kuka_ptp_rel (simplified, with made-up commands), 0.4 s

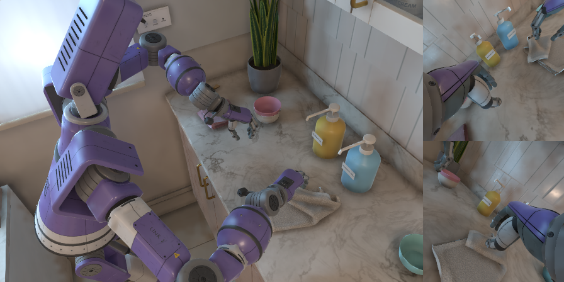R joints 61 66 -63 108 -145 22 -143, 542 -219 90, 39 18 -90, 81 40 43, 32, tips 15 23 124, 21 70 125, 4 70 125, -13 70 122. L joints 105 36 -101 115 41 -65 77, 499 30 125, 8 -2 -100, -96 28 -9, 29, tips 15 -25 124, 21 -69 125, 4 -69 125, -12 -69 122. Torso joints 490. Camera 131 -775 983, 21 68 -70, 92 -38 -9

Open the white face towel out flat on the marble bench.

R: PTP_REL {A1 -8.95, A2 0.28, A3 3.34, A4 12.97, A5 -11.33, A6 11.06, A7 8.63}
R: GRIP(32.2)
L: GRIP(29.1)
